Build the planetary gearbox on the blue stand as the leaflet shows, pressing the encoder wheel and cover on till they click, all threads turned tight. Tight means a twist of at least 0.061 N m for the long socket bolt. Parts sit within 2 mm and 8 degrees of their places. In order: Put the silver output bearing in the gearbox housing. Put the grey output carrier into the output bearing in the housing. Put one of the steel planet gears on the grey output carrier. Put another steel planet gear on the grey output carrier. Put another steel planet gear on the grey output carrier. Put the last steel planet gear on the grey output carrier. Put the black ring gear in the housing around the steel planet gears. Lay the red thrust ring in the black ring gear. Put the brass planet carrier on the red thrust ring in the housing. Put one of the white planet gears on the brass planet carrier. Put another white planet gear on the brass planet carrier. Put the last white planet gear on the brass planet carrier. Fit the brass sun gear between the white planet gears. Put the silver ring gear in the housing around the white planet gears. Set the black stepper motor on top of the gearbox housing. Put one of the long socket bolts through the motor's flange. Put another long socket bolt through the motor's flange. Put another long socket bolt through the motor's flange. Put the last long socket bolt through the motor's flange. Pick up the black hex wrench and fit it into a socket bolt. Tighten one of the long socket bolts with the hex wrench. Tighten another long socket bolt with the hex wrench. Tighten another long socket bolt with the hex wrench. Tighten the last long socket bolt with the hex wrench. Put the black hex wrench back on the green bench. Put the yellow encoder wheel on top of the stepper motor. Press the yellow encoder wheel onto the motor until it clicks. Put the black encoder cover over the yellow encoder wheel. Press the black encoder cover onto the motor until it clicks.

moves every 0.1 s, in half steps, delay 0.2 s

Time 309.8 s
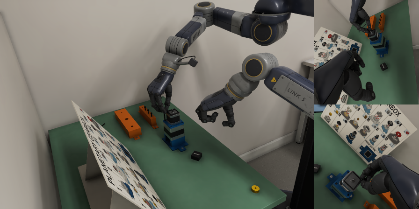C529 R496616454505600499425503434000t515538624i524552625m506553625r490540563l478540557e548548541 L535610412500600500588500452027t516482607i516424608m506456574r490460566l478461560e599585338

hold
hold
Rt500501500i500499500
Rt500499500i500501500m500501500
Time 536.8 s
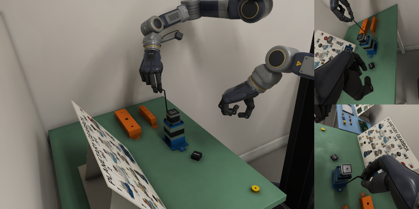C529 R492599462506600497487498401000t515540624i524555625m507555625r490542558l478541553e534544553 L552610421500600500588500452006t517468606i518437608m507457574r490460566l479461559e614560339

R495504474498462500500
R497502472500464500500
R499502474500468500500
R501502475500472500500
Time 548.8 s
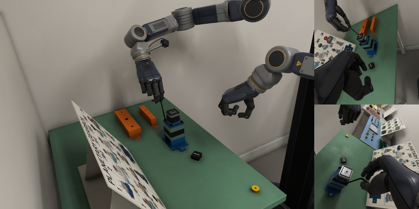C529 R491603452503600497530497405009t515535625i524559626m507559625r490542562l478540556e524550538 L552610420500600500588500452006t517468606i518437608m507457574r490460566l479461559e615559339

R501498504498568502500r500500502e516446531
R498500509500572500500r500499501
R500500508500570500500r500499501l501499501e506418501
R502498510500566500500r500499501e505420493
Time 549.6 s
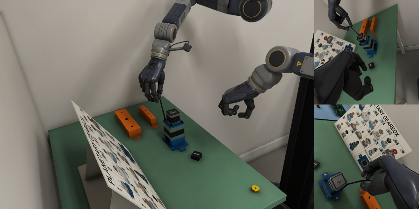C529 R490603454500600501441501419010t515534625i524559626m507560625r490541566l479539559e529526545 L553610420500600500588500452006t517468606i518437608m507457574r490460566l479461559e615559339

R507496517500596502500e472538463
R513498516500604502500e459524435
R517498513500610502500t500500499m500499499e455522415
R522498510502612500500e454524399
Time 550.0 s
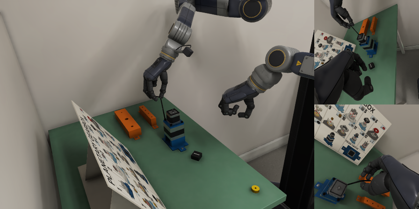C529 R492603457501600500406500467010t515534625i524559626m506560626r490541566l478539560e527535543 L552610421500600500588500452006t517468606i518437608m507457574r490460566l479461559e614560339

R524502508502606498500e463528403
R521498504502588500500e473500414
R516498501504552499500t500499500i500499500m501500500e484474442
R510494500504494499500t501504499i499497499m500499499l501500499e498468488
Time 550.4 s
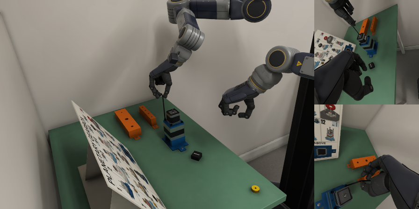C529 R495603459500600499411500545011t515534624i524559626m506559625r490541566l478539560e518540525 L552610420500600500588500452006t517468606i518437608m507457574r490460566l479461559e615559339

R508490500502444498500t501508498i499495498m500497499r500500497l501501498e512468538
R507484503500408498500t501511497i499495498m500495498l501501497e528462580
R507482503500388500500r500500497e545464603
R507486503500382500500t499494502i501505501m500503501r500500502l500500502e558472609
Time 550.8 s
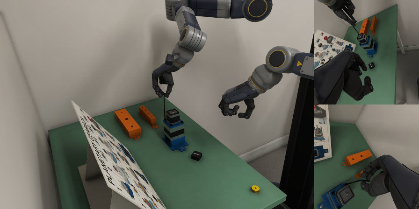C529 R497602459500600500412500547006t515537623i523556625m506558624r490541565l479539559e517534522 L553610420500600500588500452006t517468606i518437608m507457574r490460566l479461559e615559339

R506492501500390500500i501505502m500504502r500500502l500500502e560480600
R506494501498406500500m500504502r500500502e554484575
R504498501498420498500t500497501r500500501l500500501
R502498502498426498500
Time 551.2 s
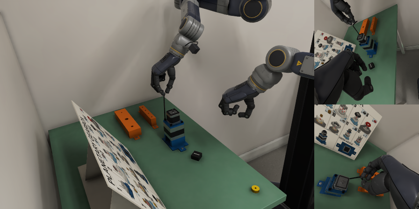C529 R498600459500600501406500467006t515537623i524558625m506558624r490540565l479539559e528528544 L553610421500600500588500452006t517468606i518437608m507457574r490460566l479461559e615559339

R502498502498432500500
R500496502498438500500
R500498502498440500500e504526509
R502498502498438500500
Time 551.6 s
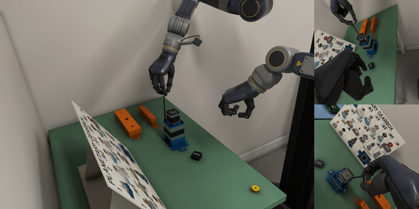C529 R499600460500600501438501421010t515534624i524559626m506559625r490541566l479539560e535525552 L553610420500600500588500452006t517468606i518437608m507457574r490460566l479461559e615559339

R502498502500432500500
R502498502500426500500
R502498502500420500500e471556469
R503500504500406500500
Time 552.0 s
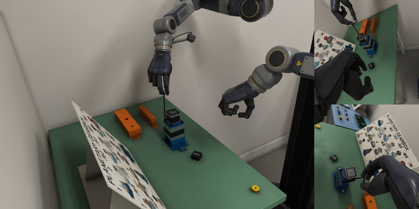C529 R499599460500600501481501402010t515534624i524559626m506559625r490541566l478539560e536535554 L553610420500600500588500452006t517468606i518437608m507457574r490460566l479461559e615559339

R503500504500390500500e444522423
R500500502500382500500
R498498502500386502500e443496397
R500498502502404502500
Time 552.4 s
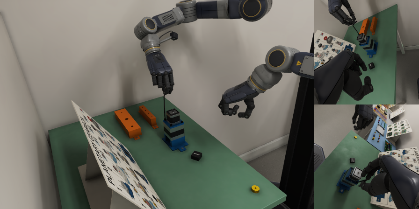C529 R499599461500600500548500412010t515534624i524559626m506559625r490541566l479539560e528544544 L553610421500600500588500452006t517468606i518437608m507457574r490460566l479461559e615559339

R500498502502428502500
R500498502502460502500
hold
hold
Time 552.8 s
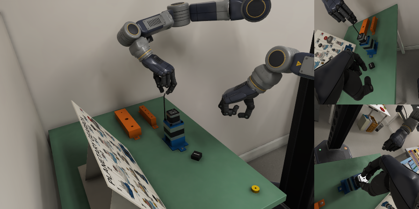C529 R498599461500600499594499465010t515534624i524559626m506559625r490541566l478539560e519544526 L552610420500600500588500452006t517468606i518437608m507457574r490460566l479461559e615559339

R502500502500500500500
hold
hold
R500504500500490500500e495496485
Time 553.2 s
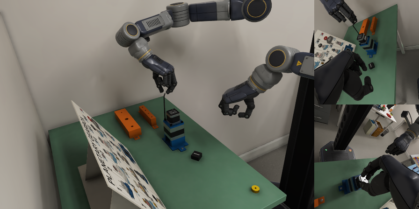C529 R498599462500600500596500471010t515534624i524559626m506559625r490541566l479539560e518544525 L553610421500600500588500452006t517468606i518437608m507457574r490460566l479461559e615559339

R498510500500480500500e493496475
R498516500500484502500
R500518502502500502500
R502510502500528500500
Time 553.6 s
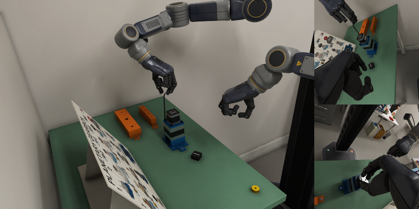C529 R498600461500600500598500478010t515534624i524559626m506559625r490541566l478539560e517543522 L553610421500600500588500452006t517468606i518437608m507457574r490460566l479461559e615559339

R504502501500558500500e516512548
R512500498500588502500e532510581
R519498494500610502500e546508599
R522496489498618500500e557502601
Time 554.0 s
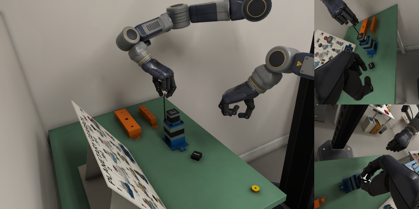C529 R498603461500600501592500460010t515534624i524559626m506559625r490541566l478539560e519546527 L552610420500600500588500452006t517468606i518437608m507457574r490460566l479461559e615559339

R525498483498616500500e556486587
R520498480498600500500e543472561
R514498479496582501500m500499500e525452536
R509498482498574502500e510422510
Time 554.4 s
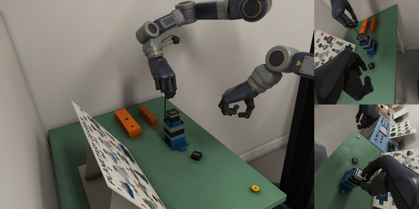C529 R502603459500600502531502405011t515534624i524559626m506560625r490541566l479539560e530545547 L553610421500600500588500452006t517468606i518437608m507457574r490460566l479461559e615559339

R507498484500566502500t501501500e498412488
R507498484498558500500e494428479
R505498485498554500500e490470480
R505500485500554500500e485514485
